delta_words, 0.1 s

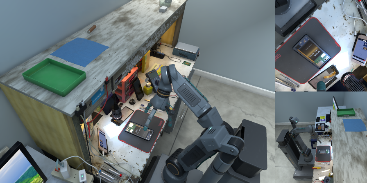R 113 720 562, -18 95 -25, -98 -16 12, 142, tips 0 -82 147, 71 41 147, -71 41 147. Camera 1689, 3 68 73, 100 -4 0

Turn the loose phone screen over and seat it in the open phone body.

R down 2 away 1 tipaway 0t500506500i495497500m505497500
